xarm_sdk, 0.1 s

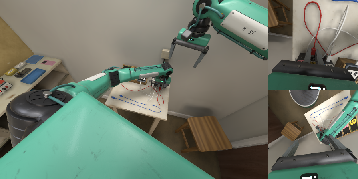R 574 67 1211, 0 0 -100, 0 100 0, 110. L 665 142 840, 0 0 -100, -30 95 0, 15. Camera 118 42 1509, 49 33 -80, 55 -84 0
right.set_servo_cartesian([573.7, 66.8, 1211.1, -179.9, -0.1, -180.0])
right.set_gripper_position(850)
left.set_servo_cartesian([665.1, 141.6, 839.9, -179.9, 0.2, -162.2])
left.set_gripper_position(115)

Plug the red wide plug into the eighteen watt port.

right.set_servo_cartesian([573.7, 66.9, 1211.0, -180.0, -0.1, -180.0])
left.set_servo_cartesian([673.1, 144.3, 839.7, -179.8, 0.1, -162.7])
left.set_gripper_position(0)
